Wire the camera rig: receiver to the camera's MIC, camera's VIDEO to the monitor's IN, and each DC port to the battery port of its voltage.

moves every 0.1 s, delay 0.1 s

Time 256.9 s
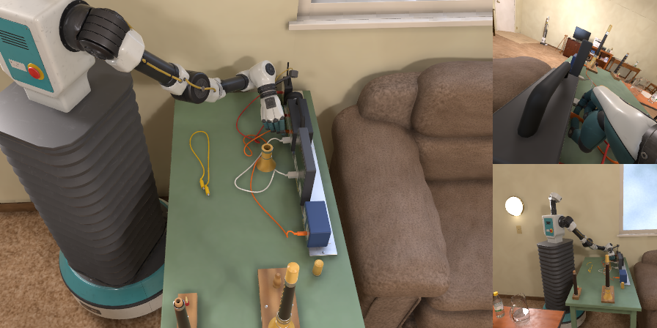C549 R537783529530591473499472404000t516537606i518557609m506545563r490543556l478542551e461724521

hold
hold
R502497500
R498497500t505522485i506476483
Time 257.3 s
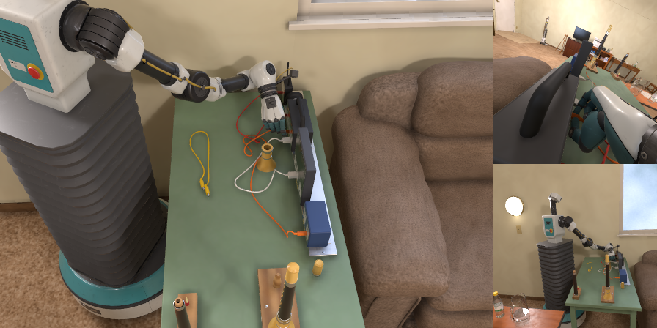C549 R537783529531591473499472404000t516537606i518557609m506545563r490543556l478542551e461724521

R497497499t501508496i502491496
Rt500499500i500501500
R498497500t499497500i499503500
Rt500495500i499505500
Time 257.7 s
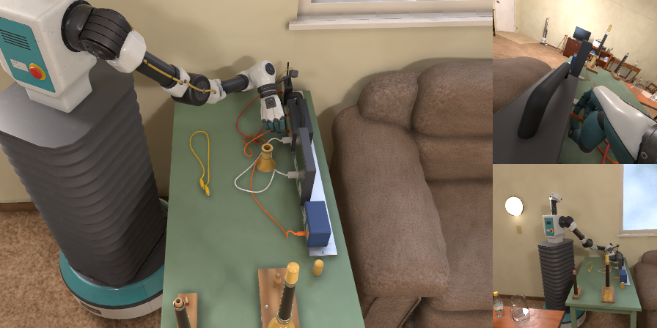C549 R537783529531591473499472404001t516536606i519558609m506545563r490543556l478542551e460725519

Rt501493502i499507499m500499505r500498503l500498504
Rt501496500i499505499m500500506r500497504l500499503
Ri500502499m500500506r500499505l501498506
Rt501501499m500500505r500499503l500499503
